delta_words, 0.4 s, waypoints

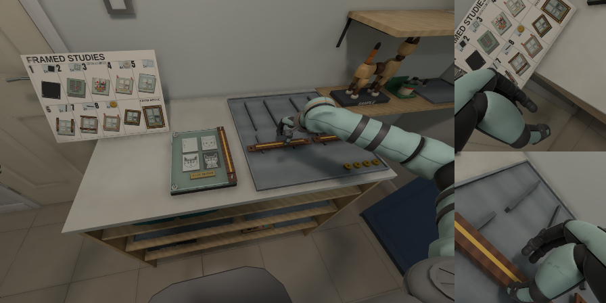R 218 454 456, 0 100 0, -18 0 98, 36, tips 13 15 104, 20 64 106, 5 64 105. L -508 336 200, 0 100 0, -5 0 -100, 11, tips 13 -23 104, 13 -56 105, 6 -36 62. Base. Head -12 42. Camera 513, 2 76 65, 100 -3 0

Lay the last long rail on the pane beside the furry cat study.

R left 2 down 30 tipaway 0 open 1t500500500i500500500m500500500 L right 0 close 1t500500500i500500500m500500500 B500500500
